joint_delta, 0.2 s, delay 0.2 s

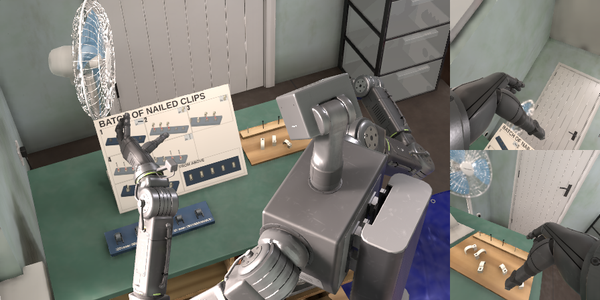R joints -31 34 57 97 74 -58 1, 318 -601 150, 39 31 -87, 78 -61 13, 60, tips 13 -11 103, 13 88 104, 5 37 62, -9 34 56, -18 33 51. L joints 40 32 -25 135 29 -46 100, 482 35 526, 28 -96 -5, -89 -24 -38, 81, tips 13 10 103, 18 -89 104, 3 -89 105, -11 -90 102, -24 -88 86. Torso joints 760. Base. Camera -256 835 1550, 38 -58 -72, -86 -51 -4

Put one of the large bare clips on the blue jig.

R484471526468503446490501t500500500i501501500m500499500r500500500l500500500 L500499499499499500500500
